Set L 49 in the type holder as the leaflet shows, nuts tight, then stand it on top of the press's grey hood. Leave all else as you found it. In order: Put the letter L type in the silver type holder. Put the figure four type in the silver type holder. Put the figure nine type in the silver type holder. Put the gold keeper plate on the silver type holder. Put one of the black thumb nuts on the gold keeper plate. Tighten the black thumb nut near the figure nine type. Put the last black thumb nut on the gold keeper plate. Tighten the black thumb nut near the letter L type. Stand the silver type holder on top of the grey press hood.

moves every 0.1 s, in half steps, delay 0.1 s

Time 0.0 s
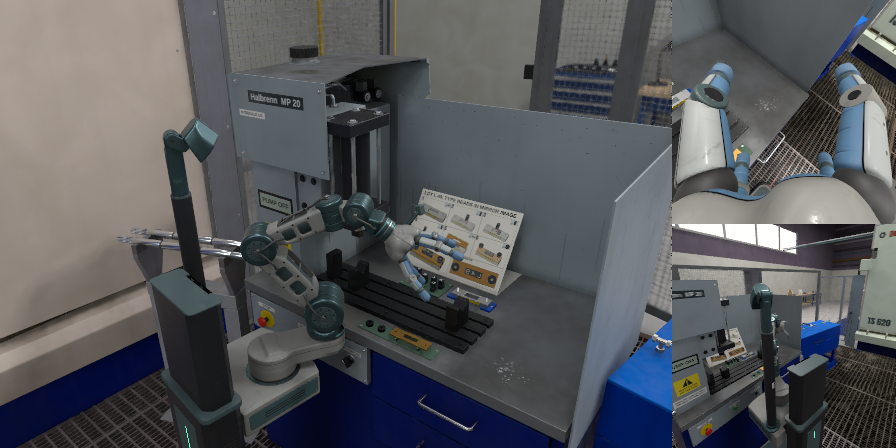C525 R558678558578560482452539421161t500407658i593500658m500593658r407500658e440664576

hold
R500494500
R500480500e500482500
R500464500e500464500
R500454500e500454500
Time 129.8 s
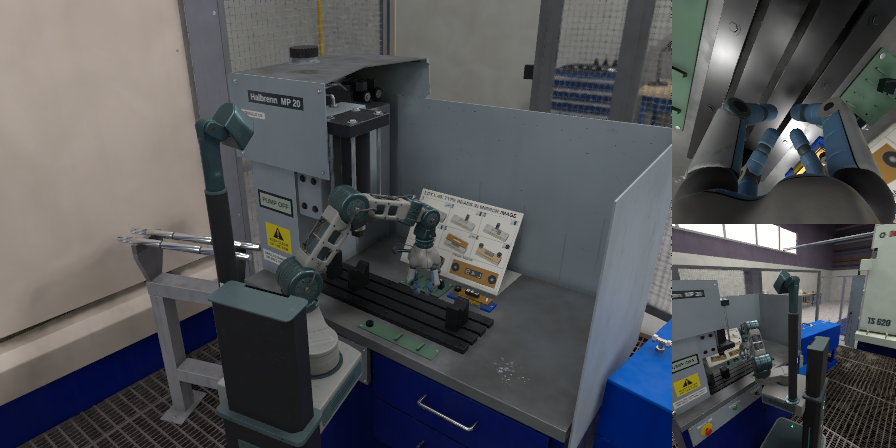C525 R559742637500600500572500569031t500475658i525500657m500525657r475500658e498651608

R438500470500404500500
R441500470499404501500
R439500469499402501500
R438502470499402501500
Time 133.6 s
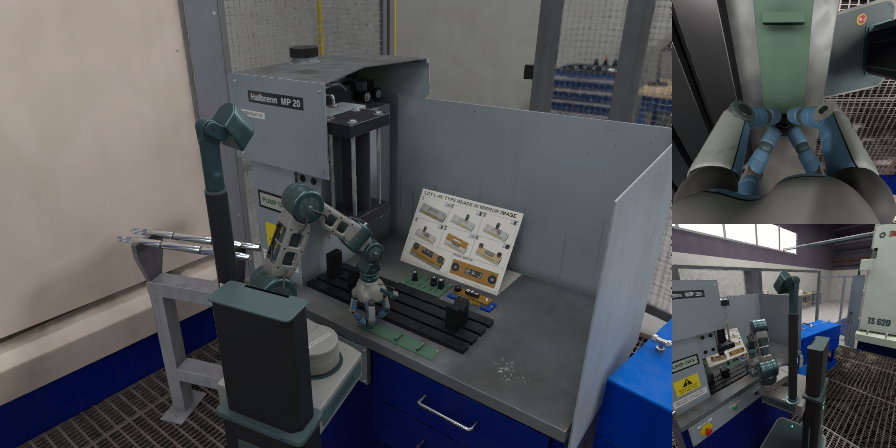C525 R516757616499600500400499493019t500482657i519500657m500520657r481500657e469642592

R507452501
R519434503
R539426508
R561430513
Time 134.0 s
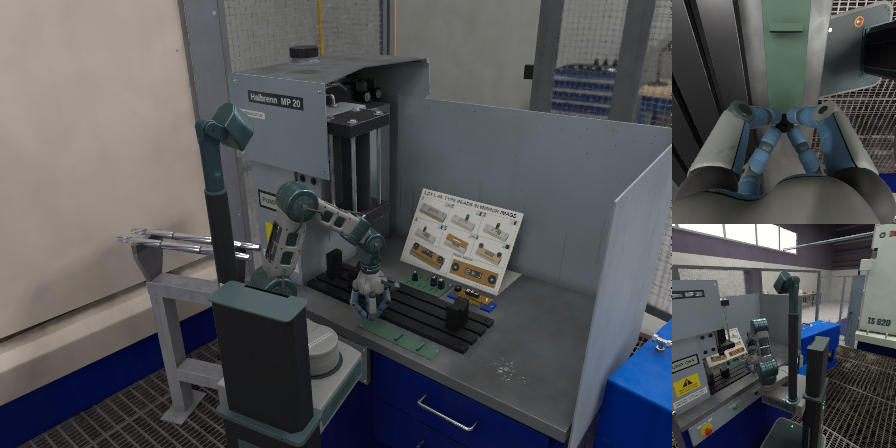C525 R518746616500600500400500493019t500482656i519500657m500520657r481500657e465640590

R581440518
R593452520
R599462520
R601470520
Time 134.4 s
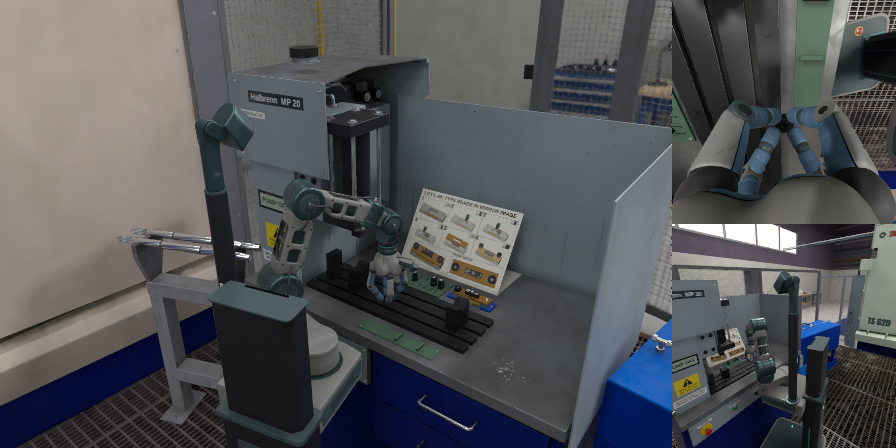C525 R536734620499600500400499493019t500482656i519500657m500520657r481500657e477641596

R603478521500498500500
R604484522i478501488m500477487r522501488e585530529
R604488522e586538527
R603490521e589536524
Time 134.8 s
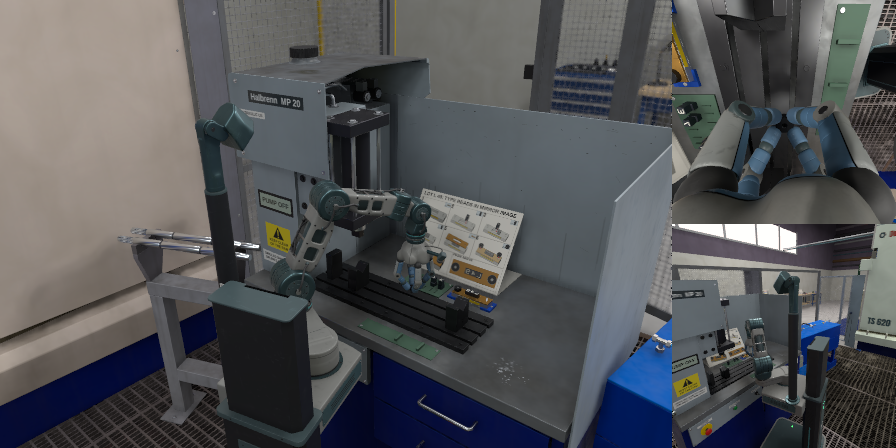C525 R558729625499600499400499492019t500482656i519500657m500520657r481500657e495648602

R603492521
R604496522
R604500522
R604502522
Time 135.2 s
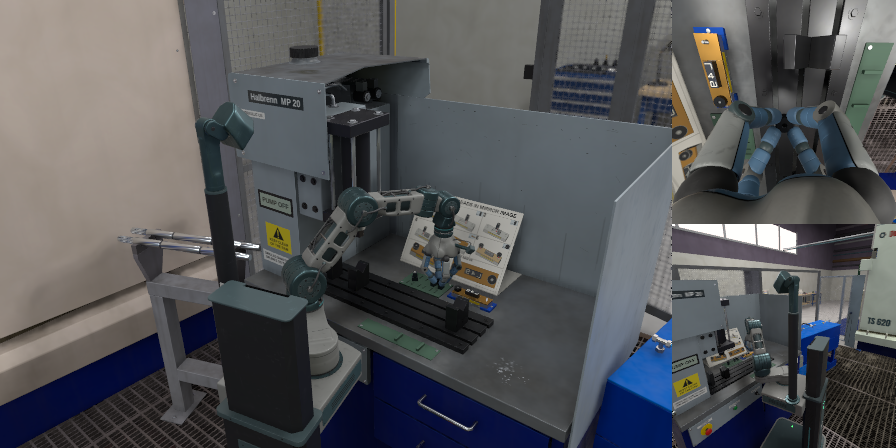C525 R580728630499600499400499493019t500482656i519500657m500520657r481500657e516656607

R606508521
R604514522
R600526521
R593542520501498499500
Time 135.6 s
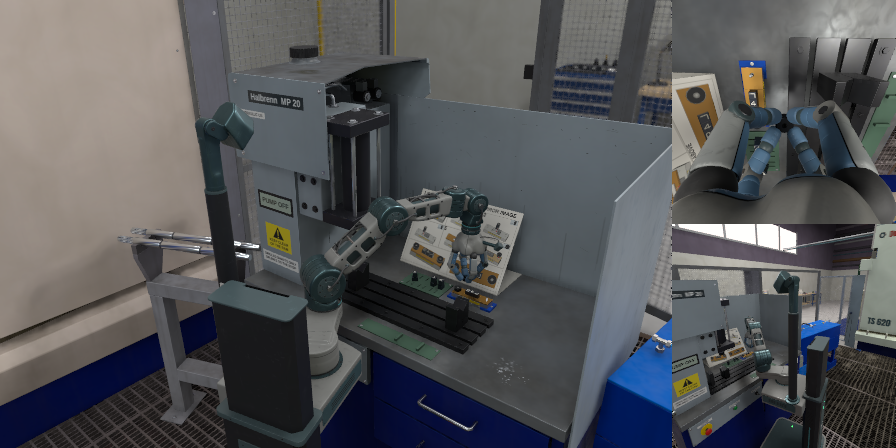C525 R602730635499600499400499492019t500482656i519500657m500520657r481500657e538667610

R573556515t500511495i478501488r522501488
R546562509i478501488r522501488
R520556505i478501488r522501488
R506544503i478501488r522501488
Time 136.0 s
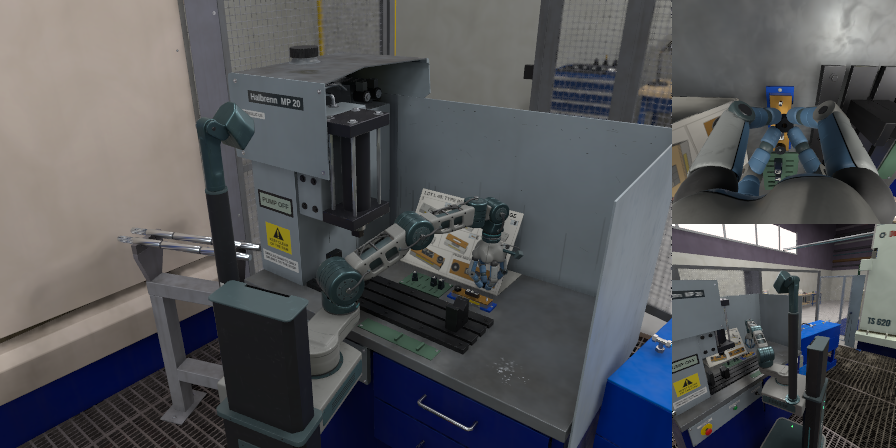C525 R616742638498600499400498492019t500482657i519500657m500520657r481500657e550677610

R501530501i478501488r522501488
R500518500i478501488r522501488
R500508500i478502488r522502488
Ri478502488r522502488
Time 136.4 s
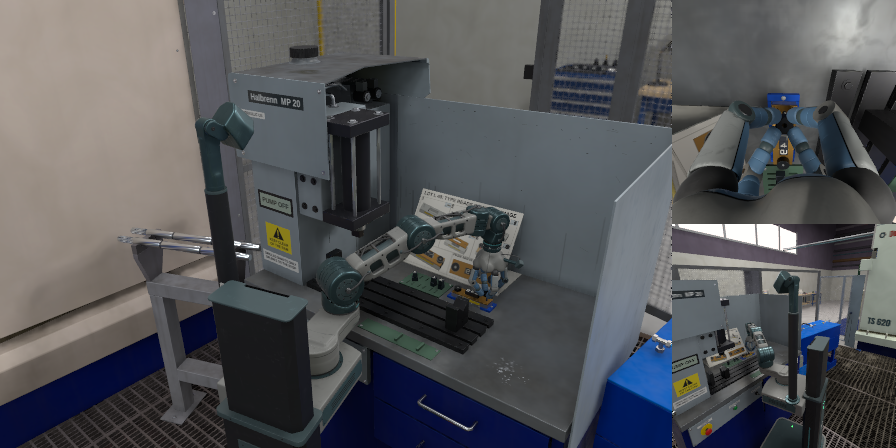C525 R616747638499600500400499492019t500482657i519500657m500520657r481500657e550678611

R500500500i478502488r522502488
Ri478502488r522502488
Ri478502488r522502488
R501500499i478502488r522502488
R504502496i478502488r522502488
R504504496i478502488r522502488
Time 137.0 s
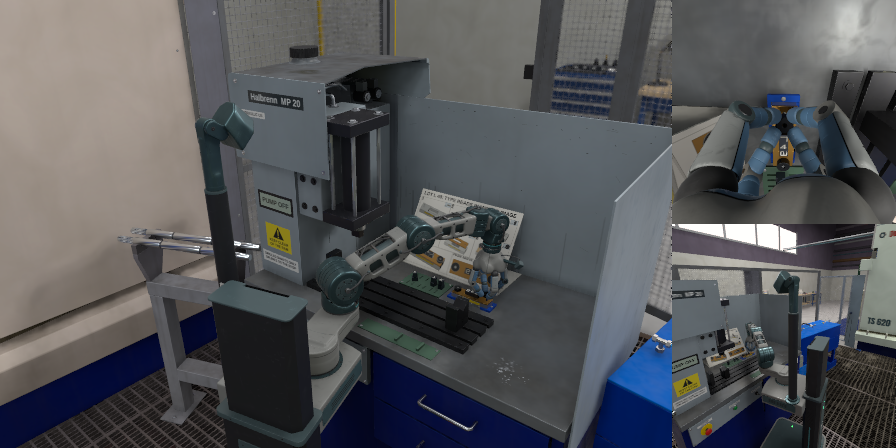C525 R616748637499600500400499492019t500482657i519500657m500520657r481500657e550678610

R501506499i478502488r522502488
R500508500i478502488r522502488
R500510500i478502488r522502488
R500510500i478502488r522502488
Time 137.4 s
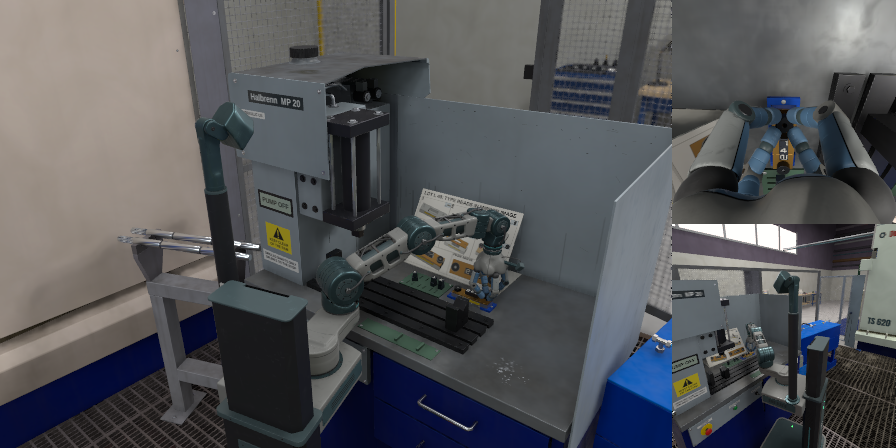C525 R617749637499600500400499492019t500482657i519500657m500520657r481500657e551679610

R500510500i478502488r522502488
R500508500i478502488m500477487r522502488
Ri478502488r522502488
R501502499i478502488r522502488
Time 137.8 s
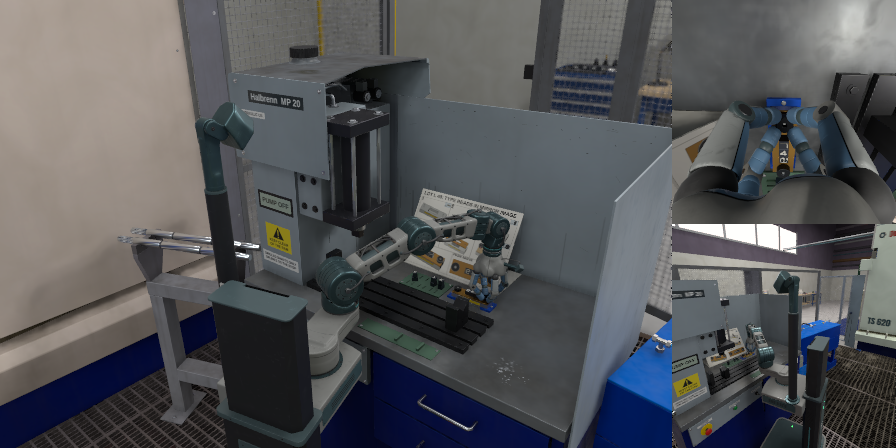C525 R617751637499600500400499492019t500482657i519500657m500520657r481500657e551679610

Ri478502488r522502488
Ri478502488r522502488
R501502499500512500500i478502488r522502488
R503502497500534500500i478502488r522502488
R501502499499562499500i478502488r522502488
R501502499499590499500t500511495i478502488r522502488
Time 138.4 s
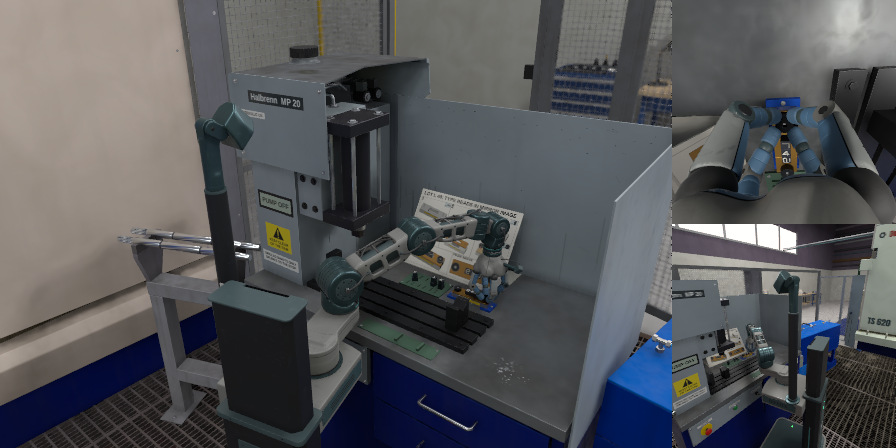C525 R617751637499600500400499509019t500482657i518500657m500520657r481500657e550679611

R501502499500606500500i478502488r522502488
R501502499500612500500i478502488r522502488
R503500500499612499500i478502488r522502488e500512506
R503500500499612499500i478502488r522502488
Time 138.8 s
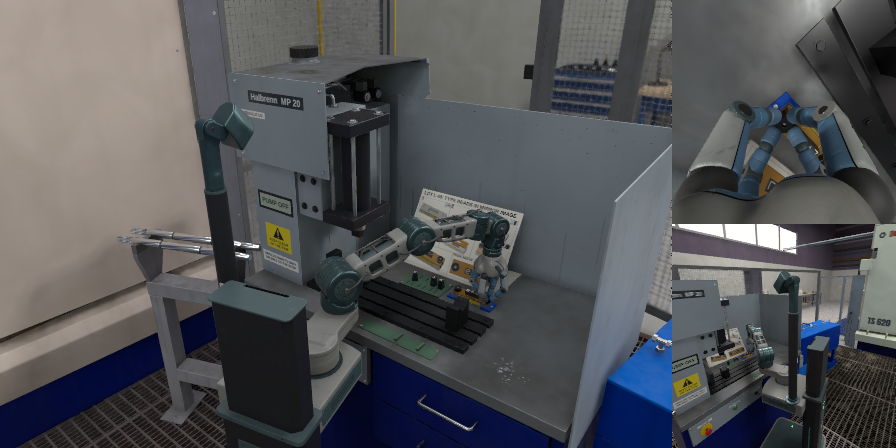C525 R616751637499600500435500576019t500482657i519500657m500520657r481500657e550680611

R503502500500612500500i478502488r522502488
R504502498500610500500i478503488r522503488
R503500500500610500500i478503488r522503488e500512500
R503500500500612500500i478503488r522503488
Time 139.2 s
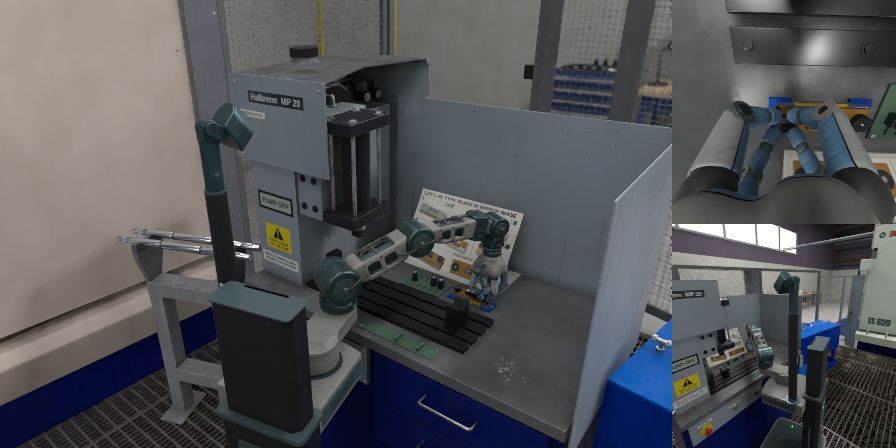C525 R616751637499600500511500599019t500482657i519500657m500520657r481500657e550682611

R503500500499612499500i478503487r522503488
R503500500499610499500i478503487r522503488
R503500500500612500500i477503487r521503488
R504500498500612500500i478503488r521503488e504512498
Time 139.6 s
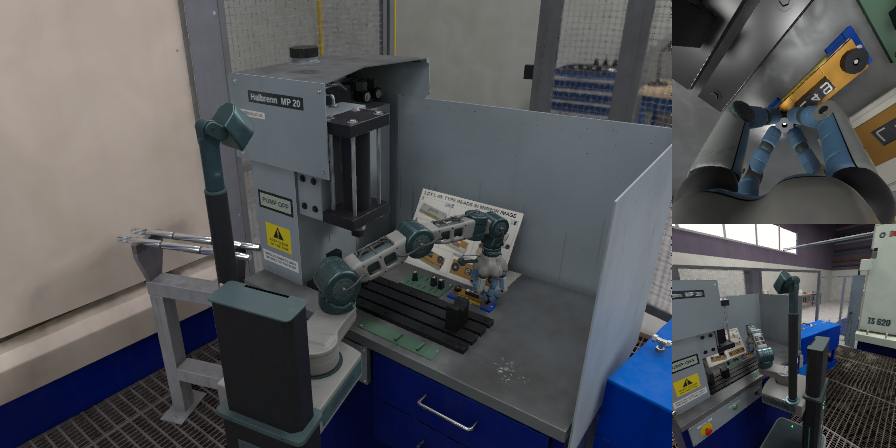C525 R616751637499600499580501559019t500482657i519500657m500520657r481500657e550683611

R504500498500612500500i478503488r522503488
R504500498499612499500i478503487m500477487r522503488
R504500498499610499500i478503487r522503488
R504500498500610497500i478503487r522503488
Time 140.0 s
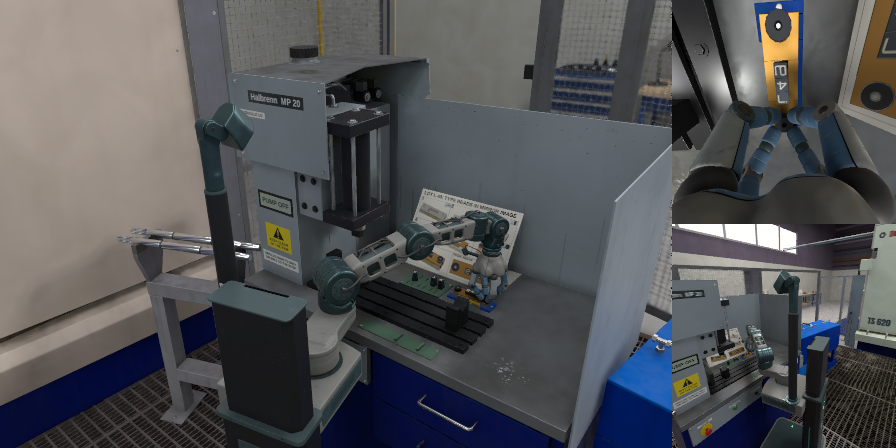C525 R616751638499600499598501481019t500482657i519500657m500520657r481500657e550684612

R506500497501612499500i478503488r522503488
R504500496500612500500i478503488r522503488e506514497
R504500496500612500500i478503488r522503488
R504500496499612499500i478503488r522503488e499510501
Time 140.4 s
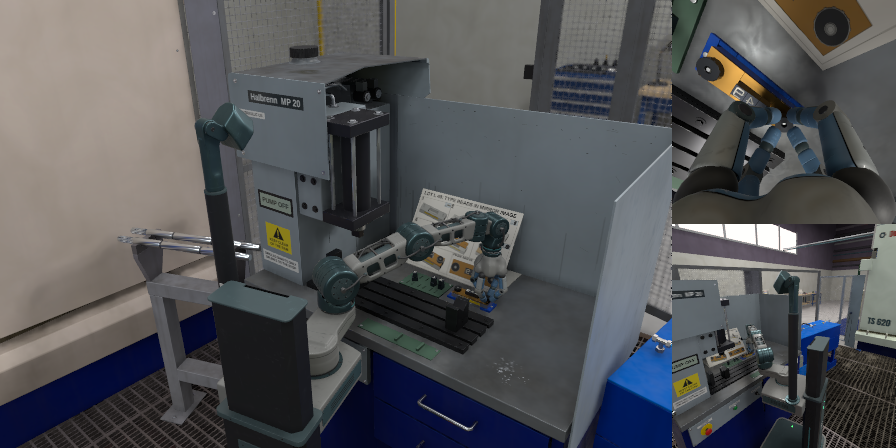C525 R616751638499600500553500415019t500482657i519500657m500520657r481500657e550686611

R504500496499612499500i478503488r522503488
R504500496499612499500i478503488r522503488
R504500496499612499500i478503488r522503487
R503500497500612500500i478503488r523503487e500502494
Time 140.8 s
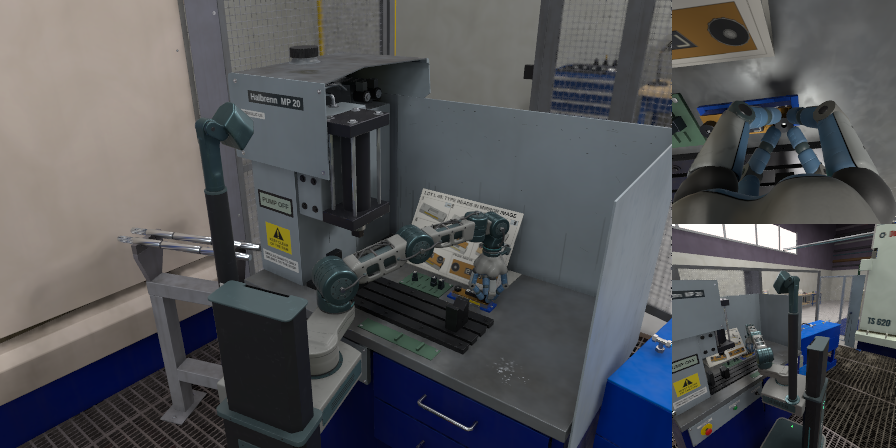C525 R616751638499600499474499403019t500482657i519500657m500520657r481500657e550688612

R503500497500600500500i479503488r523503487
R503500497499578499500i479503488r523503487
R501500499499550499500i479503488r523503487
Ri479503488r523503487
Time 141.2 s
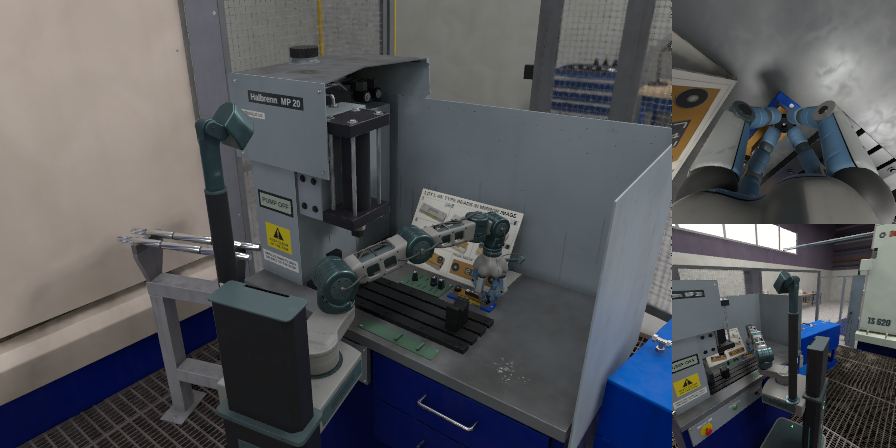C525 R617751638499600500420499439019t500482657i518500657m500520657r481500657e550687612

Ri479503488r523503487
R501500499500500500500i479503488r523503487
Ri479503488r523503487
Ri479503488r523503487
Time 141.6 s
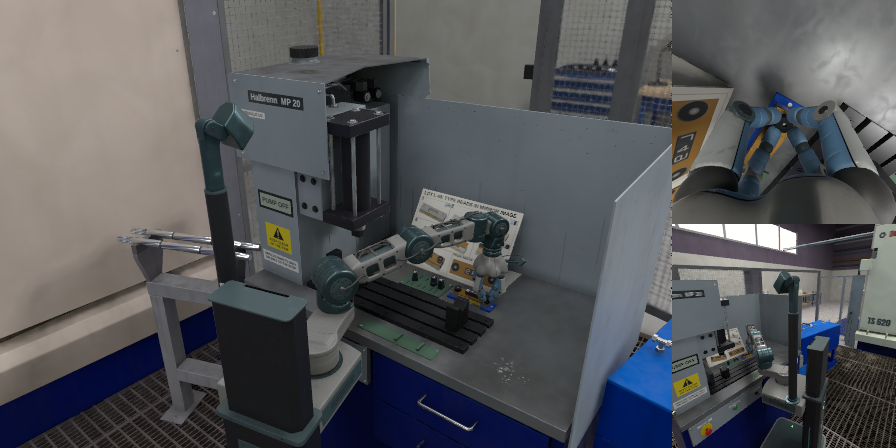C525 R617751638499600500417499444019t500482657i518500657m500520657r481500657e550687612

Ri479503488r523503487
Rt500506497i489501494m500488494r512501494
R501500499500502500500t500499500i499500500m500499500r499500500
R501494499500492500500t500498500i502500500m500502500r498500500
R501486499500474500500t500497500i503500500m500503500r497500500
R500482500500444500500e501474499
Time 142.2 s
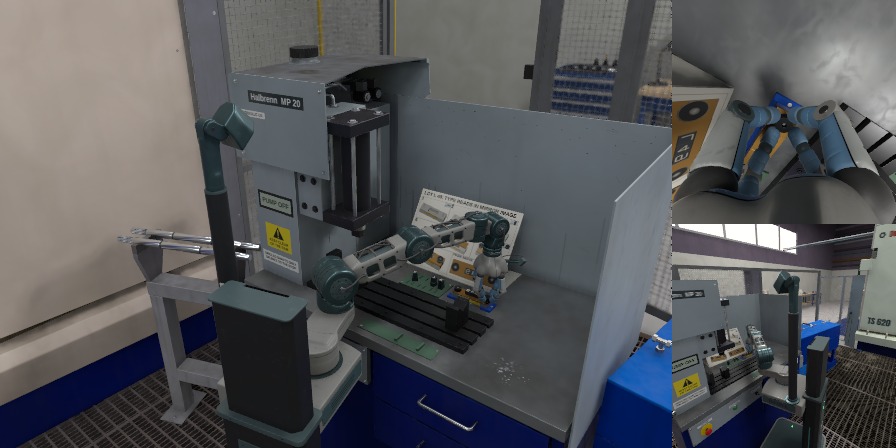C525 R617750637499600500420499440023t500480657i520500657m500522657r477500658e550686612

R499486501500412500500m500500499e500476500
R500492500500394500500t500499500i501500500m500499500e500488500
R500498500501388501500t500499500i501500500m500500501e500494494
R500500500501386501500
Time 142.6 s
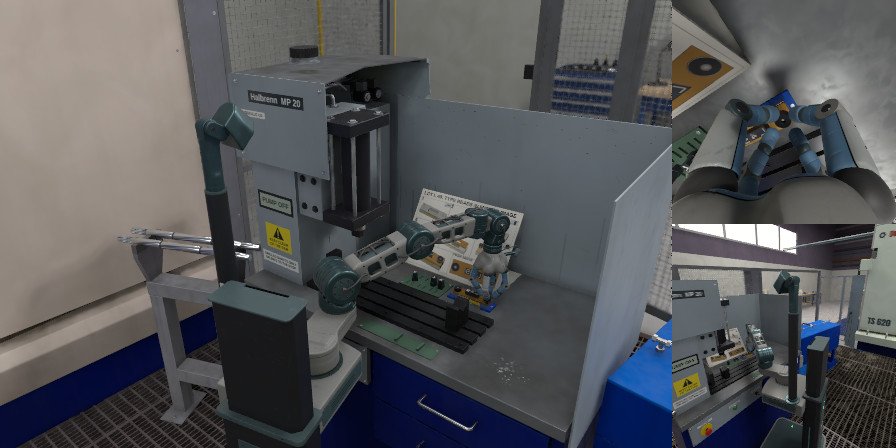C525 R617748637500600499474499404026t500478657i522500657m500523657r477500658e550683611

R500498500500386500500t500499500i501500500m500501500
R500500500500386500500
R500500500501386501500e501498496
R500500497501386501500
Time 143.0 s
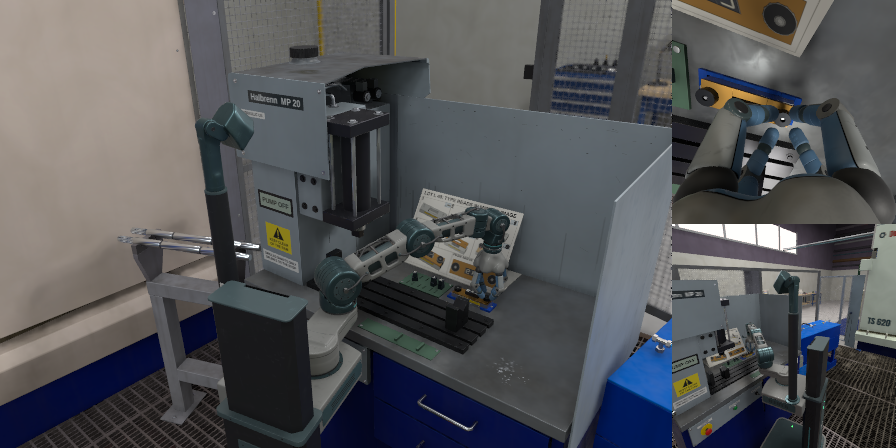C525 R617748637500600499555500417028t500477657i523500657m500523657r477500658e550681611

R500500500500386500500
R499500501500386500500
R500500500501388501500e501494496
R500500500501388501500
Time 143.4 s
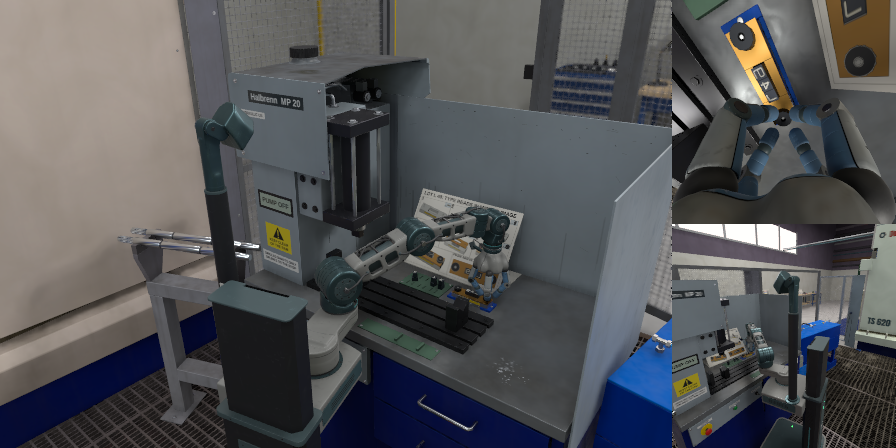C525 R617748637499600500599500487028t500477657i523500657m500524657r477500658e550680611

R500500500500386500500
R500500500500386500500
R500498500500386500500e500494500
R500498500500386500500
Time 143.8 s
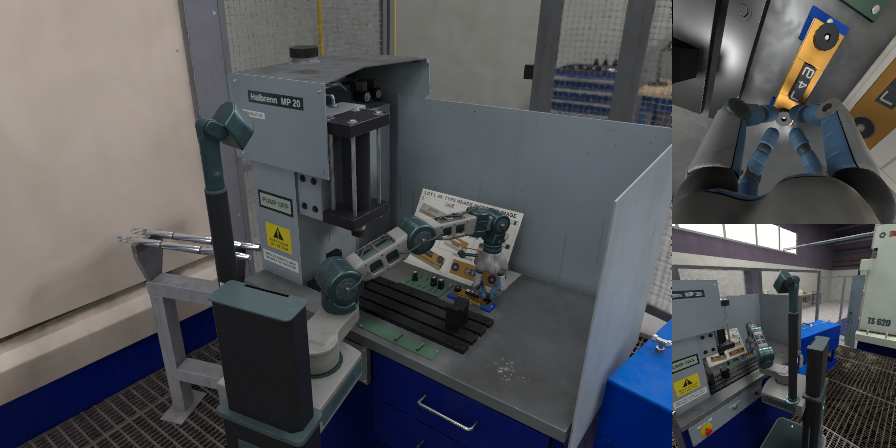C525 R617748637499600500576501565028t500477657i523500657m500524657r477500658e550678610

R499500501500386500500e501496501
R500500500500388500500
R500500497501388501500
R499500499501386501500e504494496
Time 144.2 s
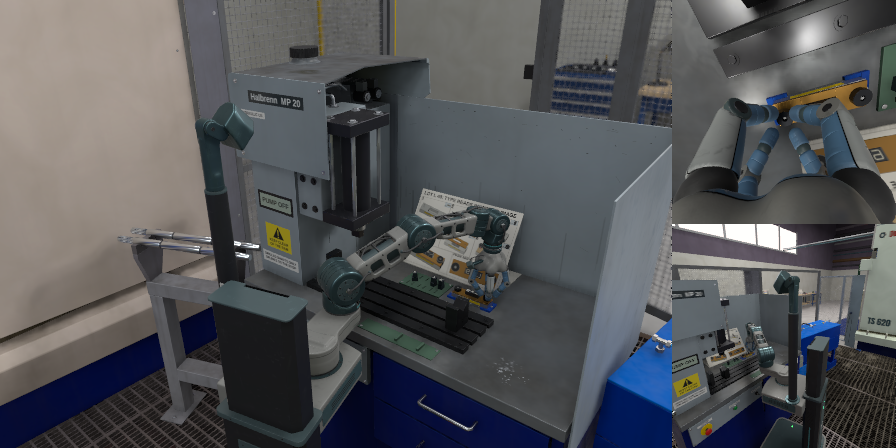C525 R617748637500600500501500600028t500477657i523500657m500524657r477500658e551676610

R500500500500386500500
R499500501500386500500
R500498500501386499500
R501500499501388499500e501492499
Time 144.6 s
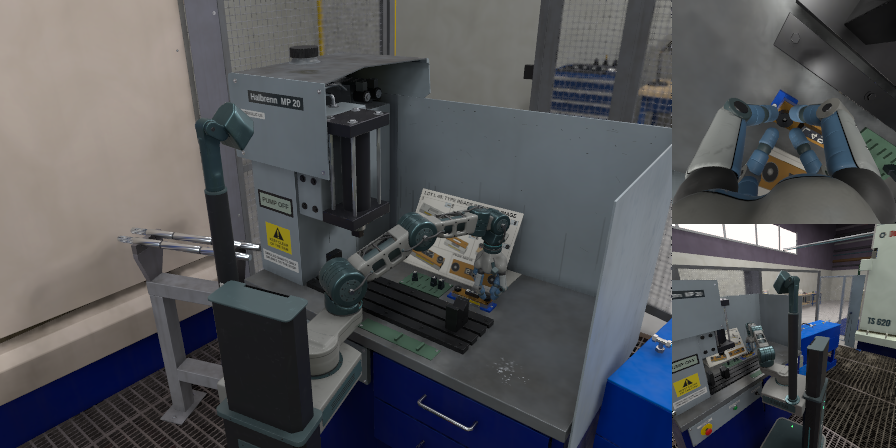C525 R617748637499600500425500567028t500477657i523500657m500524657r477500658e551674609

R500500500500388500500
R499506501500402500500
R500514500500430500500
R500518500500460500500
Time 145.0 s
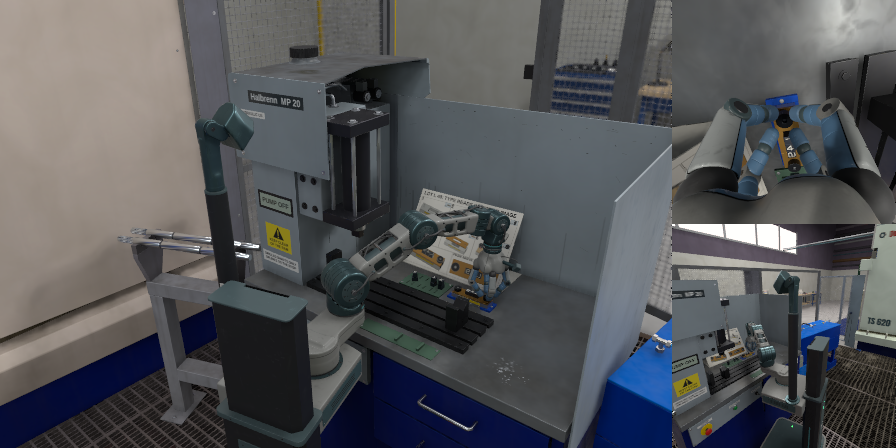C525 R617749637500600500400500497028t500477657i523500657m500524657r477500658e552673609

R500516500500484500500
R500508500
R500502500
hold
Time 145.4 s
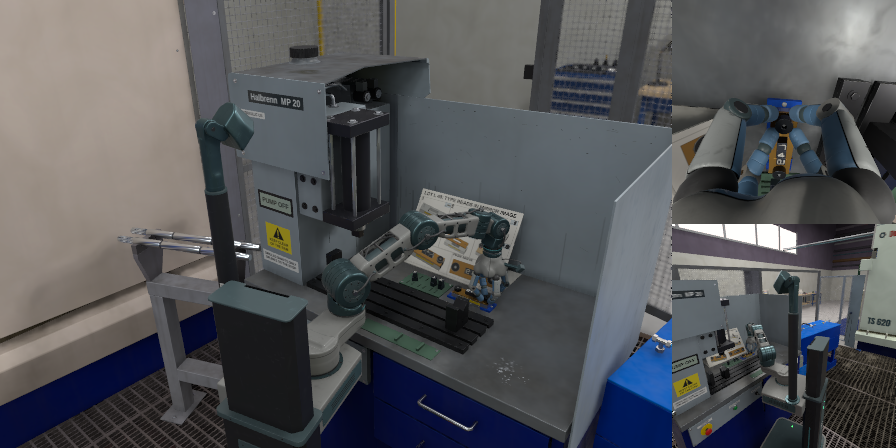C525 R617751637500600500401499485028t500477657i523500657m500524657r477500658e552674609

hold
hold
Rt500504500i496500500m500496500r505500500
R497500500500502500500
Rt500504500i496500500m500496500r505500500
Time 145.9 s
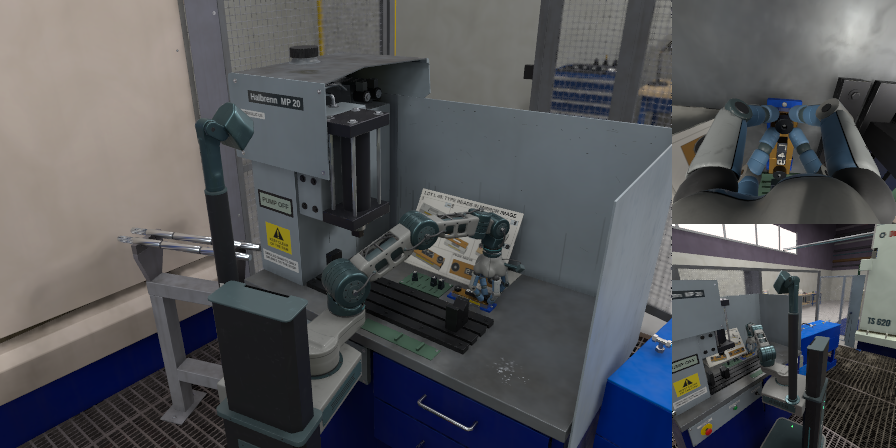C525 R617751637500600500401500486023t500480657i521500657m500521657r479500658e552674609

R499500499500506500500t500504500i496500500m500501500r500500499
R500500500500524500500t500501500i499500500m500499500r503500499
R500500500500544500500t500505497i492500496m500490496r512500495e499510504
R500500500500574500500t500510494i484500491m500481491r520500490
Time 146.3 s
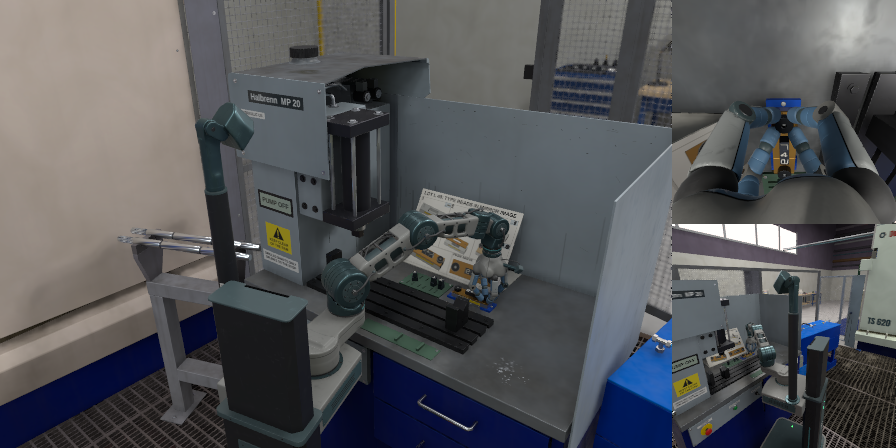C525 R616751637500600500400500503020t500481657i519500657m500520657r480500658e552674609

R500500500500598500500t500514492i479500487m500477487r524500486
R500498500500608500500t500513493i479500488m500478488r523500487
R500498500499612499500e495508506
R500498500499612499500
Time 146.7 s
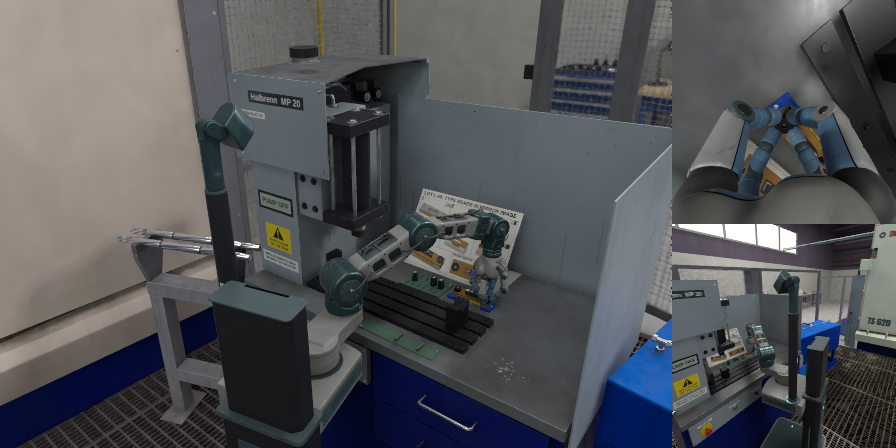C525 R616752637500600500431500572018t500483656i518500656m500519657r482500657e551676610

R500498500500612500500
R500498500500612500500
R501498501500610500500e497514503
R501498501499610501500
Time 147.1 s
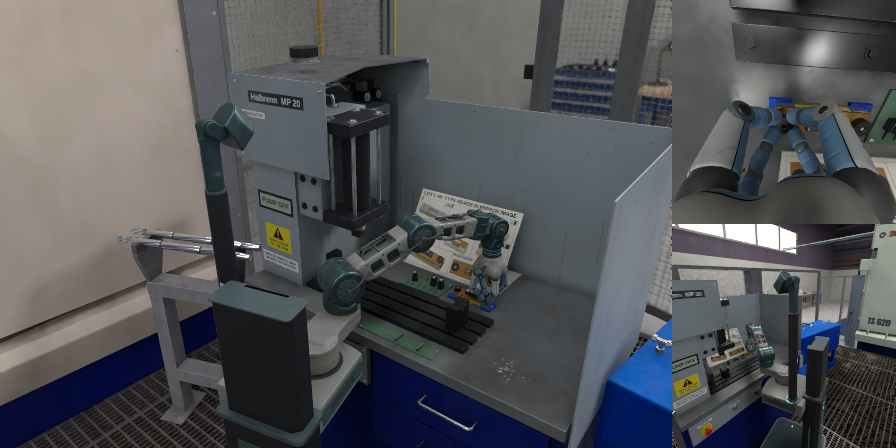C525 R616752637500600500507500600018t500482656i518500656m500519657r482500657e550678610

R501498501499612501500
R503498500499612499500
R501498499499610499500
R501498499500610500500e500512500
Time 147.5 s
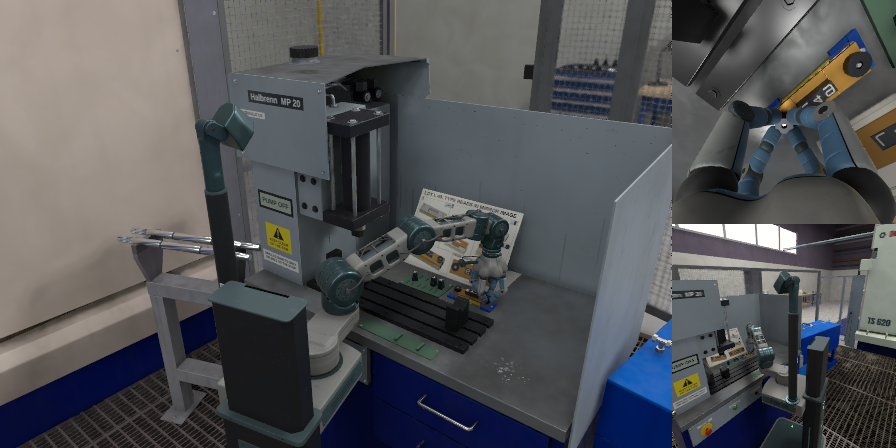C525 R616752638500600499578501563018t500482656i518500656m500519657r482500657e550679611

R503498500500612500500
R501498499499612499500
R503498497500612500500
R503498497500612500500e500510497
